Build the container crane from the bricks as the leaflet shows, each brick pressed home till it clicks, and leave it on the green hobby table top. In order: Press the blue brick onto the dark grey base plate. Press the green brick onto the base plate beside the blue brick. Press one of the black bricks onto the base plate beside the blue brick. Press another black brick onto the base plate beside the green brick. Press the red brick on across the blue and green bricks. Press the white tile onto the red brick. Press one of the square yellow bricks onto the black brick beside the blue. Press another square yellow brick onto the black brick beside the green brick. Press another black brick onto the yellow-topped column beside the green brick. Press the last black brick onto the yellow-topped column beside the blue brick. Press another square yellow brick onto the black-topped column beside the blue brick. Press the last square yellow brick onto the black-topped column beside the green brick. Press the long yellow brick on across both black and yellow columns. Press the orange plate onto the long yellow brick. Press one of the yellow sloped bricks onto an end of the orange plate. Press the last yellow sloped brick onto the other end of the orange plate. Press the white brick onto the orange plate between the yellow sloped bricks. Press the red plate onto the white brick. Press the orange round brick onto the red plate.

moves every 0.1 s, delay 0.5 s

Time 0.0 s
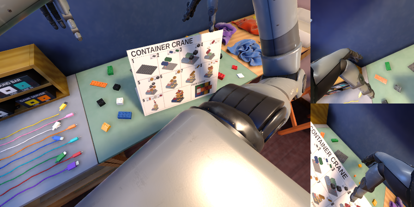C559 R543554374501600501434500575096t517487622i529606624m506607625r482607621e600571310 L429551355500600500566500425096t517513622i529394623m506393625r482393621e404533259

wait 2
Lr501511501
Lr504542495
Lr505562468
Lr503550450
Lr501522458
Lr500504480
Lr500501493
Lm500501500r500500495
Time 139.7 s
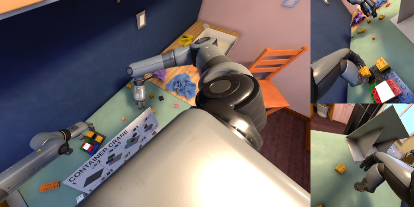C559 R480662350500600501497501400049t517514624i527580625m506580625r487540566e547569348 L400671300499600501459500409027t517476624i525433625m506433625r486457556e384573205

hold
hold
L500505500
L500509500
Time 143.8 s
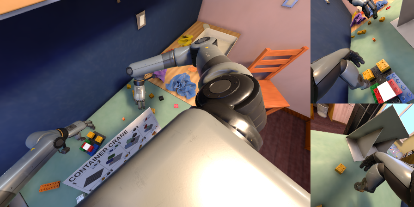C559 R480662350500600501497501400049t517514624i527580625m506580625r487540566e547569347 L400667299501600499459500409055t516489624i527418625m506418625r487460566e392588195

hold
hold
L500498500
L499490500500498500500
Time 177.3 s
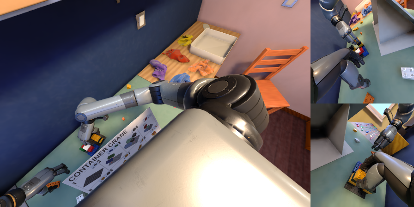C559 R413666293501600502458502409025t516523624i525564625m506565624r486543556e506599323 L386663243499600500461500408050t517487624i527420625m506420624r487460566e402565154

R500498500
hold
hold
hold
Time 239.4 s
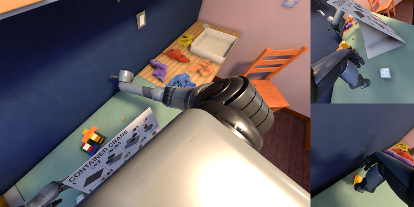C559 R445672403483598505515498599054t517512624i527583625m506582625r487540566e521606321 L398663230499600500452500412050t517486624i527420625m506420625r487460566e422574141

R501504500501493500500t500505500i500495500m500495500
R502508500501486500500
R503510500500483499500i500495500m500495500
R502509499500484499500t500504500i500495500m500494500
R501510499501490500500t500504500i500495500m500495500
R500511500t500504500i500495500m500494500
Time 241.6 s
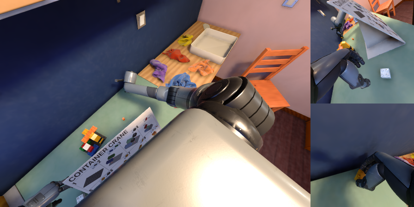C559 R446675403483599501489497599027t517524623i525568625m506567625r487540562e526606323 L398663230499600500452500412050t517486624i527420625m506420625r487460566e422574141

R499497492500491500500
R499496487500487500500
R498495484500484500500r500502499
R498493482500483500500
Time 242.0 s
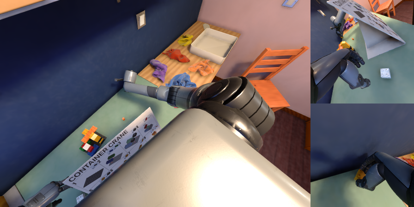C559 R446675403483599501489497599027t517524624i525568625m506567625r487540559e527606323 L398663230499600500452500412050t517486624i527420625m506420625r487460566e422574141

R498492479500483500500
R497492475500483500500
R497492473499483500500
R497491472499483500500e520492507
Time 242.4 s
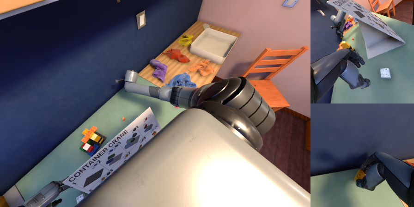C559 R445674399483599499474497597027t517524624i525568625m506567625r487541557e533607323 L398663230499600500452500412050t517486624i527420625m506420625r487460566e422574141

R497490471500482500500
R497491471500482500500
R497491471499483500500
R496491471499483500500
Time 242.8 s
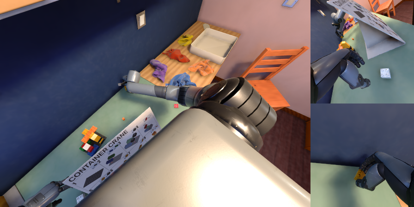C559 R444671389485599495450497587027t517524624i525568625m506567625r486543556e542606324 L398663230499600500452500412050t517486624i527420625m506420625r487460566e422574141

R495491471499483500500
R495490472499483500500
R494490472499483500500
R493491472500482500500
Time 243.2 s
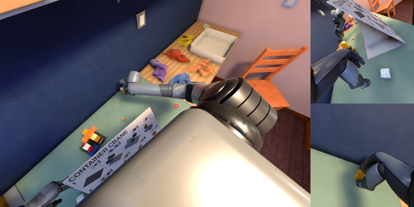C559 R443667376487599491429497571027t517524624i525568625m506567625r486543556e549602327 L398663230499600500452500412050t517486624i527420625m506420625r487460566e422574141

R492491472500482501500
R490491472499483501500
R490491473499483500500
R489491473500483500500
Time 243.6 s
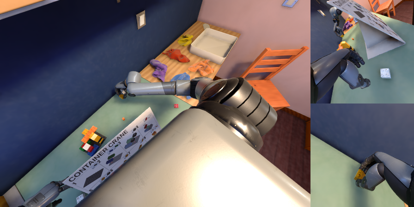C559 R441663364491599488414498551027t517524624i525568625m506567625r486543556e552598331 L398663230499600500452500412050t517486624i527420625m506420625r487460566e422574141

R488491473500483500500
R486491473499483500500
R485491473499483500500
R485492474500483500500
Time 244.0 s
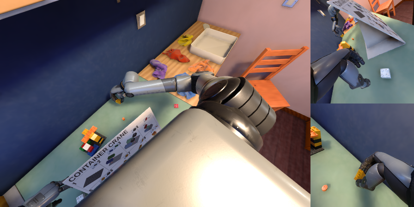C559 R437659351494599485404498526027t517524624i525568625m506567625r486543556e550594335 L398663230499600500452500412050t517486624i527420625m506420625r487460566e422574141

R484492475500483500500
R483492475500482499500
R482492476500482499500
R481492476499483500500
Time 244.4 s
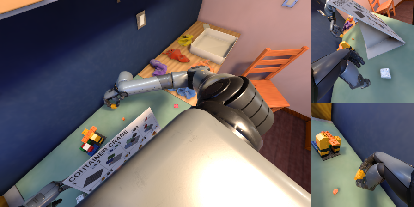C559 R432656340498599484400498500027t517524624i525568625m506567625r486543556e544591338 L398662230499600500452500412050t517486624i527420625m506420625r487460566e422574141

R481493477499483500500
R480493477500483500500
R480493477500483500500
R480493477500483500500
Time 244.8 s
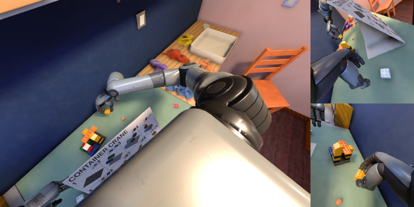C559 R425652329504599485403499474027t517524624i525568625m506567625r486543556e533589339 L398662230499600500452500412050t517486624i527420625m506420625r487460566e422574141

R480493477500483500500
R480494477500483500500
R481495478500483500500
R482496480500483500500
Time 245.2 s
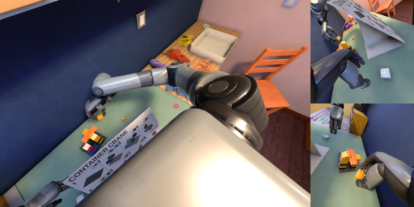C559 R417649318508599485413500450027t517524624i525568625m506567625r486543556e519588337 L398662230499600500452500412050t517486624i527420625m506420625r487460566e422574141

R484496482500483500500
R486498484500483500500
R489501487500484500500
R493505492500486500500
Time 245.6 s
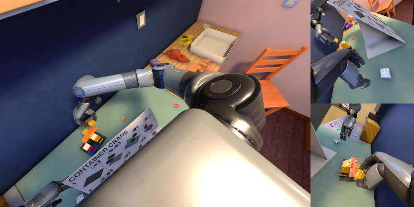C559 R409647309512598488429500429027t517524624i525568625m506567625r486543556e504586332 L398663230499600500452500412050t517486624i527420625m506420625r487460566e422574141

R497509497500489500500
R500511499
R501511500
R501509501
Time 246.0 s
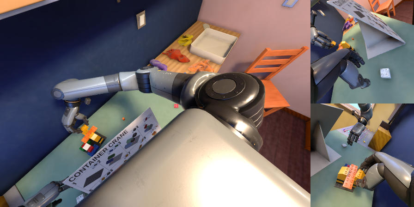C559 R402646301516598491450500413027t517524624i525568625m506567625r486543556e490582324 L398663230499600500452500412050t517486624i527420625m506420625r487460566e422574141

R500505501
hold
hold
R500500500
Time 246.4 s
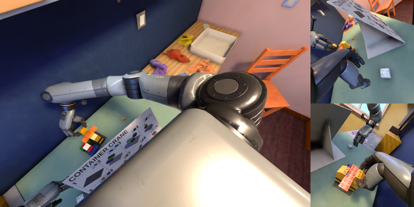C559 R401650300517598493461500408027t517524624i525568625m506567625r486543556e484582318 L398663230499600500452500412050t517486624i527420625m506420625r487460566e422574141

hold
hold
R497503501t501518495i499491497m500491497r500499501
R496505501499500500500t502527492i499486496m500487495
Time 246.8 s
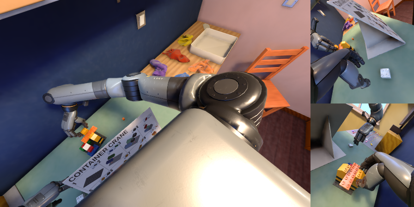C559 R401652300517598493461500408027t517524624i525568625m506567625r486543556e484582317 L398663230499600500452500412050t517486624i527420625m506420625r487460566e422574141

R497505500t502528491m500486495
R500503500t503528491i499486496r500501500
R502501500
R502501500t504528491
R501502500
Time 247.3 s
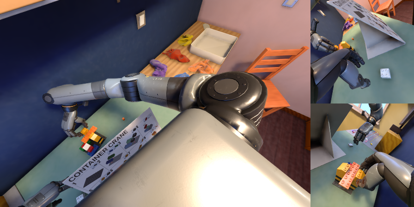C559 R400653300517598492461500408026t516525623i525567624m506567624r487542557e481581315 L398662230499600500452500412050t517486624i527420625m506420625r487460566e422574141

R500504500
hold
hold
hold
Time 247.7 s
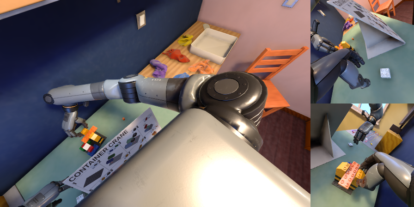C559 R400654300517598492461499408026t516525623i525567624m506567625r486543557e481582314 L398662230499600500452500412050t517486624i527420625m506420625r487460566e422574141

R500505500
R500509500
R500511500
R500511500
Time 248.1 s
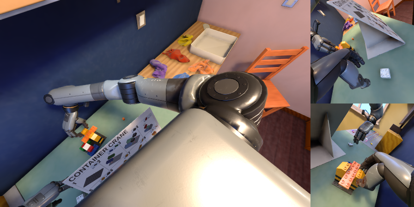C559 R400654300517598492461499408026t517525623i525567624m506566625r486543557e481582314 L398663230499600500452500412050t517486624i527420625m506420625r487460566e422574141

R500511500e497497496
hold
R500504500
R501501500 L499500500
R501499500e503498507
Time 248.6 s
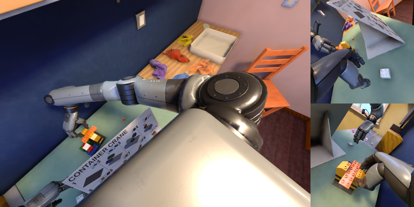C559 R399656300517598492461499408025t517525623i525567624m506566624r486543557e479581312 L397662230499600500452500412050t517486624i527420625m506420625r487460566e421574142

R500497500
R501496500
L501500500
hold
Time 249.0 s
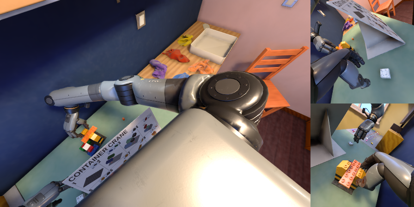C559 R400656300517598492461499408025t517525624i525567624m506566624r486543557e479581313 L398663230499600500452500412050t517486624i527420625m506420625r487460566e422574141

hold
hold
R500501500t502522494i499489497m500490496 L500494500500504500500t500503500i500497500m500497500
R500503500t500507499i500496499m500496499 L502488498500509500500
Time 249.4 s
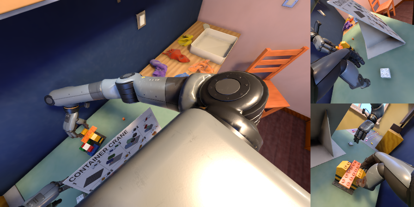C559 R400655300517598492461499408026t517525624i525567624m506566625r486543557e481580314 L398663230499600500452500412050t517486624i527420625m506420625r487460566e422574141

R500501500t500499500i500501500m500501500 L509489492500513500500m500498500
R500498500t500499500 L516495486500515500500
R501492500t500499500i500502500m500502500 L520501482500517500500
R501486500t500499500i500502500m500502500 L521507482500517500500
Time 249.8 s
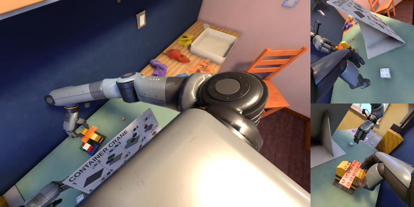C559 R400656300517598492461499408026t517525624i525567624m506567625r486543557e480580314 L398662230499600500450500414051t517487624i527420625m506419625r487460566e422573141

R501483500t500495500i501506500m500507500r500499501 L515515488500517500500
R500481501t500491499i501511500m500511499r500499505 L507521495499516500500
R502476502500500501500t500492500i501508500m500509500r500499505 L501521499499514499500
R507473504501500502500t500496500m500505500r500499505 L500518500500511499500
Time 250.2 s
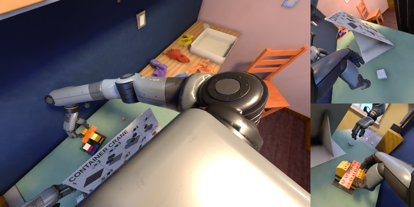C559 R400655300517598492461499408030t517522624i526569624m506568625r486543557e481580315 L403659225499600501432500427055t517489624i527418625m506417625r487460566e422569140

R523477511501500503500i500501500r500499505 L501515500500506500500
R539483518501500503500r500499504e546498540 L501512500
R550490522501500503500r500499503e554498538 L501508500
R552495523501500503500e557499531 L501504501
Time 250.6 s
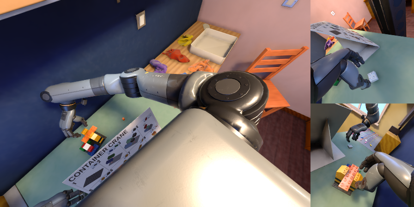C559 R401646300516598493461500408048t517514623i526579625m506579624r487542561e485578321 L407667221499600500417500444055t517489624i527418625m506417625r487460566e419573143

R552498524502500503500e557498525 L500502500
R551498524502500503500e556496519
R550498524502500503500e555493514
R548499523502500504500
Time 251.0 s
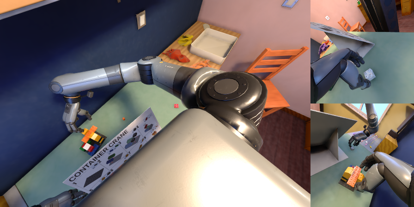C559 R414638307511599495461500408050t516513624i527579624m506580625r487541566e503577337 L407672221499600500414500449055t517489624i527418625m506417625r487460566e418577145

R542506519502499503500
R532513515502500503500
R517518508501500503500
R505519503501500502500
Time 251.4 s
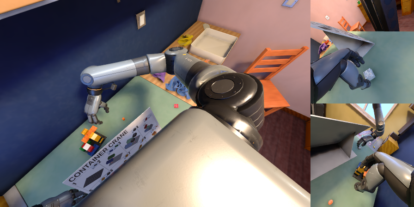C559 R436637317506600499461501408050t516513624i527579624m506580625r487540567e528575346 L407673221499600500414500449055t517489624i527418625m506417625r487460566e418577145

R499513500
hold
R500500500
hold
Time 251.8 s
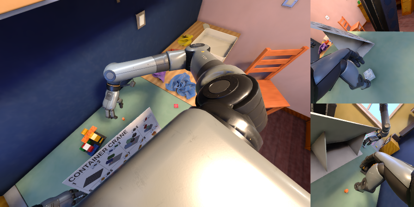C559 R450642324500600501461501408050t516513624i527579624m506580625r487540567e542575346 L407673221499600500414500449055t517489624i527418625m506417625r487460566e418577145

hold
hold
L500508500t500495500i500505500m500505500
L500516499
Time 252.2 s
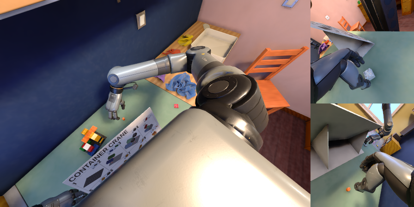C559 R450645324500600502461501408050t516513624i527579624m506580625r487540567e543576346 L407673221499600500414500449055t517489624i527418625m506417625r487460566e418577145

L500517499500501500500t500495500i500505500m500505500
L500513500t500496500i500505500m500505500
L501507500t500496500i500505500m500505500
L500503500t500496500i500505500m500505500
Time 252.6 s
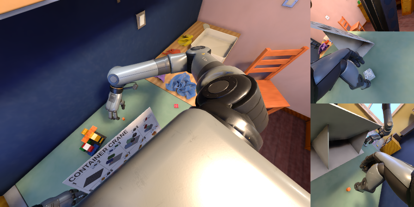C559 R450645324500600502461501408050t516513624i527579624m506580625r487540567e543576346 L407674221499600500414500449053t517488624i527419625m506419625r487460566e418578145

L500502500t500496500i500505500m500505500
L500501500t500496500i500505500m500505500
Lt500495500i500505500m500505500
L500499499t500495500i500505500m500505500
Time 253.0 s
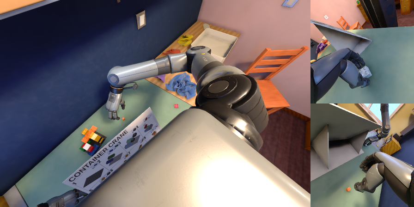C559 R450645324500600502461501408050t516513624i527579624m506580625r487540567e543576346 L407680221499600500414500450040t517482624i526426625m506426625r487460566e419582147

L500496500t500500499i500501500m500503500
L500493500t500495499i500501500m500502499
L501490500t501490498i500503499m500503498r500499498
L501488500t501487498i500504499m500504498r500500497
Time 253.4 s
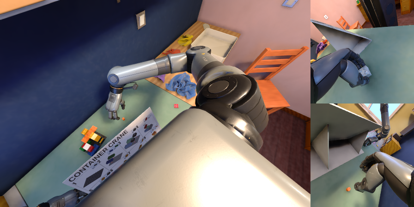C559 R450645324500600502461501408050t516513624i527579624m506580625r487540567e543576346 L407680221499600500414500450030t517478624i525431625m506432625r487460566e419582147

L500492500i500505499r500500497
Li500506499m500506499r500500497
Lm500506498r500500497
Lr500500497
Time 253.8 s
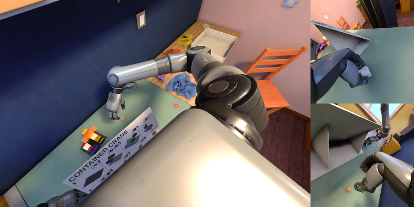C559 R450645324500600502461501408050t516513624i527579624m506580625r487540567e543576346 L407678221499600500414500450028t517477624i525432625m506433625r487460566e418580146

L500498500
L500490500501498500500r500499497
L500481502501495501500
L500474510501493501500
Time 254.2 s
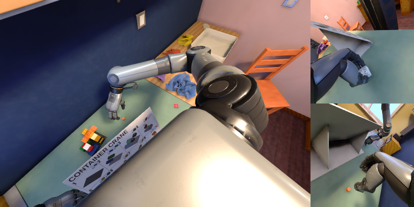C559 R450645324500600502461501408050t516513624i527579624m506580625r487540567e543576346 L407676221499600500414499450027t517476624i525432625m506433625r487460562e418579146

L500471520501493501500r500499499
L500472533502492501500
L500475543502492501500
L500477548502492501500
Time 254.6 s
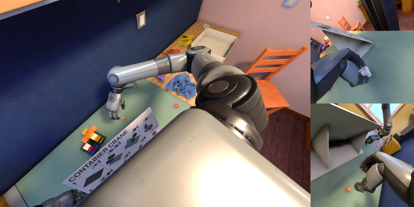C559 R450645324500600502461501408050t516513624i527579624m506580625r487540567e543576345 L407671221499600501415500447027t517476624i525433625m506433625r487459558e419576144

L500479549502492501500
L500480548502492501500
L500480548502492501500
L500480549502491501500
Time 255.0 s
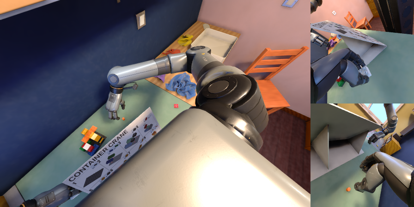C559 R450645324500600502461501408050t516513624i527579624m506580625r487540567e543576346 L407660234497600503422499437027t517476624i525433625m506433625r487458557e416575145

L500480549502491501500
L501479549501492501500
L501480548501492502500
L500481549502492502500
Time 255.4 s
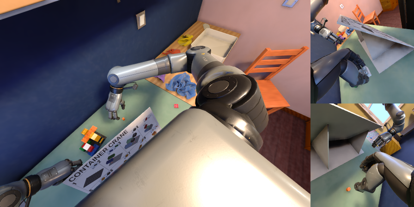C559 R450645324500600502461502408050t516513624i527579624m506580625r487540567e543576346 L407651255495600505430500428027t517476624i525433625m506433625r487458557e411583154

L500484548502492501500
L501493542502492501500
L501504534502492502500
L500514519501493502500
